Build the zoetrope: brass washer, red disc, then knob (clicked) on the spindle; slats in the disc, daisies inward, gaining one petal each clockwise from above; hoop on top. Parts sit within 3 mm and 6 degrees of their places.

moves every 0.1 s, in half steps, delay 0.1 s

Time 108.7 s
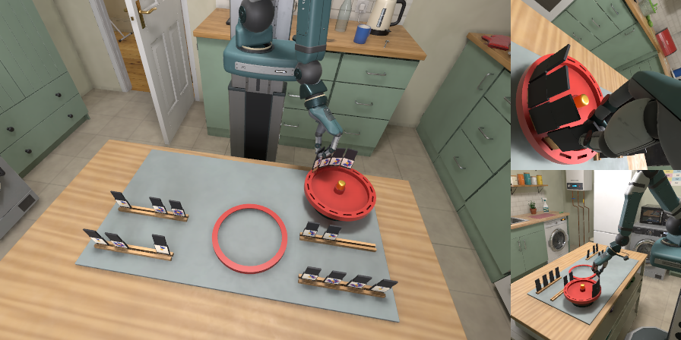C546 R557627393486597480571496430000t515540625i521554625m504554626e530491440

R500510500
R500510500
hold
hold
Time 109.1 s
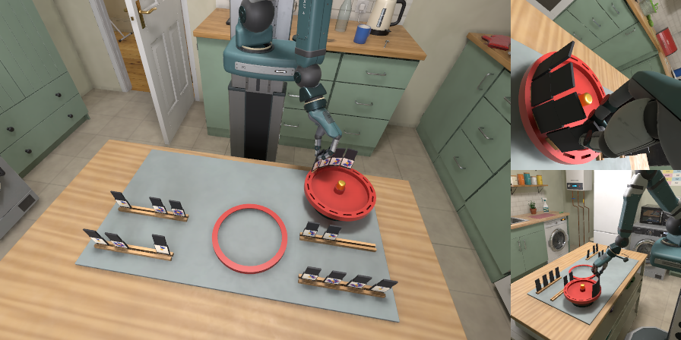C546 R557629392486597480572496430000t515540625i521554625m504554626e531493439

hold
R500506502
R500512502500502498500
R502510502504504496500
R506504504506508496500
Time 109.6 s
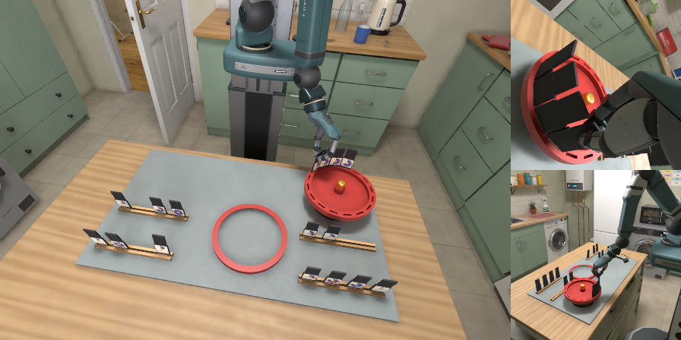C546 R557631393487597480571495430000t515540625i521554625m504554626e531494438

R510500508508510492500
R512498510510514490500
R516498511514518486500t502511496i500494498m500496498
R520500511515522483500
